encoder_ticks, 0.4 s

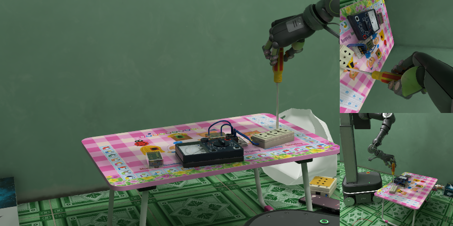R joints 86 35 -36 103 -40 89 -33, 261 -465 520, 39 -55 -74, 82 57 0, 19, tips 17 35 112, 27 69 114, 7 70 114, -12 47 55, -26 42 54. Torso joints 566. Camera -175 918 766, 47 -85 -26, -88 -47 -5
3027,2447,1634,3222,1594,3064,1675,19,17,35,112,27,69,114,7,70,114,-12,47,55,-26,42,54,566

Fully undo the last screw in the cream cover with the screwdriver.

3209,2449,1772,3373,2011,2838,1632,4,23,67,94,24,51,109,6,53,107,-12,47,55,-25,43,54,567
